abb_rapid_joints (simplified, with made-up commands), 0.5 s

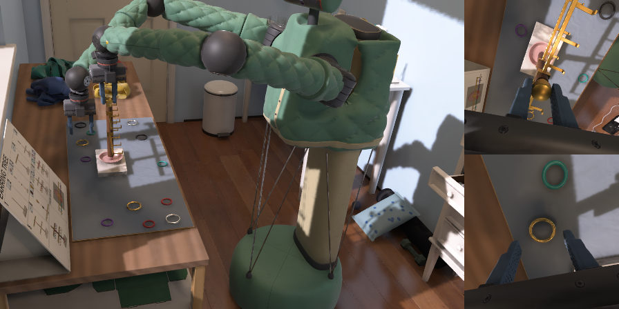R joints 105 27 -123 84 106 -66 -40, 893 -134 64, 0 -1 -100, -100 0 0, 62. L joints 115 27 -112 96 111 -78 160, 801 40 260, 0 0 -100, -99 -13 0, 27. Torso joints 618. Base. Camera 933 1677 973, -30 -82 -49, -95 30 8
T_ROB_R: MoveAbsJ [104.9,27.1,-123.1,84.3,106.3,-65.8,-39.8], v10, fine, tool0;
T_ROB_R: g_MoveTo 61.7;
T_ROB_L: MoveAbsJ [114.9,27.3,-112.0,96.0,110.5,-78.2,159.8], v10, fine, tool0;
T_ROB_L: g_MoveTo 26.7;
Set_torso [617.8];
Set_base [0.0,0.0,0.0];

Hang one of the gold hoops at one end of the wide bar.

T_ROB_L: MoveAbsJ [113.9,27.6,-110.6,96.0,109.8,-79.2,143.9], v20, fine, tool0;
T_ROB_L: g_MoveTo 18.4;
Set_base [0.0,-0.1,0.0];
